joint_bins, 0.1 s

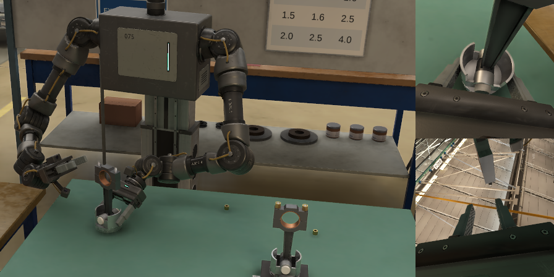R joints 18 28 -41 85 -18 53 33, 496 -84 203, 22 85 49, -97 26 -1, 39. L joints 36 20 -100 101 50 -55 -143, 503 19 37, 80 -30 -52, -35 -94 0, 80. Torso joints 793. Camera 1977 725 969, -89 -24 -38, -28 96 4

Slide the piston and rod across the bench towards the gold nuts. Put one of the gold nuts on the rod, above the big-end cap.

128 128 128 128 128 128 128 91 130 136 127 133 117 134 134 152 128
